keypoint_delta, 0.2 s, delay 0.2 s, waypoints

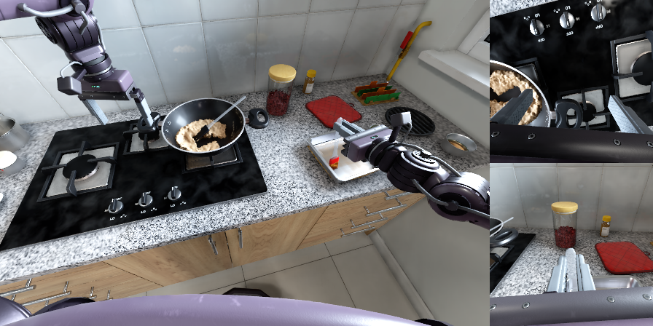R 268 370 423, -32 23 92, 94 -9 34, 12. L -305 330 401, 0 100 0, -100 0 5, 110. Base. Camera 543, 0 79 62, 100 0 0

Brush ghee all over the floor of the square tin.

R531503507512498504489501495 L501500500 B500501500
